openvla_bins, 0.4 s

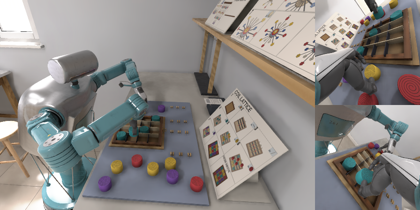R -114 119 821, -1 86 50, -19 -50 85, 25, tips 16 19 107, 16 74 108, 6 45 63. L -101 22 1077, -1 86 51, -66 -39 64, 32, tips 15 -14 109, 15 -80 110, 6 -44 74. Base. Camera 616, 1 -86 -51

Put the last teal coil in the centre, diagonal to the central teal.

124 93 193 128 128 128 27 128 128 128 128 128 128 128 128 128 128 128 128 128 128 128 87 128 128 128 128 128 128 128 128 128 128 128 128
